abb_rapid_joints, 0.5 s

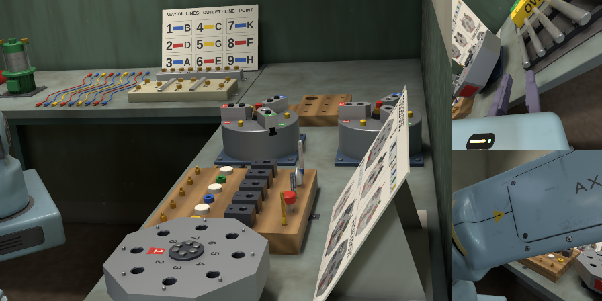R joints 99 61 -19 110 77 106 13, 21 -548 41, 75 -61 -25, -64 -58 -50, 25. Torso joints 514. Base. Camera 13 -1426 622, 37 86 -35, 90 -43 -9
MoveAbsJ [98.8,60.9,-19.0,110.1,76.7,106.1,12.9], vmax, fine, tool0;
g_MoveTo 24.9;
Set_torso [514.2];
Set_base [0.0,0.0,0.0];

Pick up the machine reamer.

MoveAbsJ [103.0,68.6,-13.6,106.6,71.1,120.7,48.2], vmax, fine, tool0;
